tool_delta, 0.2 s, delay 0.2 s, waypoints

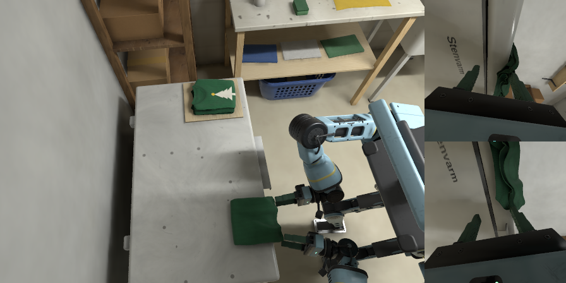R 232 1124 336, -97 20 -13, -19 -98 -6, 67. L 244 1121 187, -98 5 19, -3 -99 13, 67. Base. Camera 1940, -2 88 48, 100 3 0

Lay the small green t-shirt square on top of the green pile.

R500504494500500500492 L498504491500500500492 B500500500
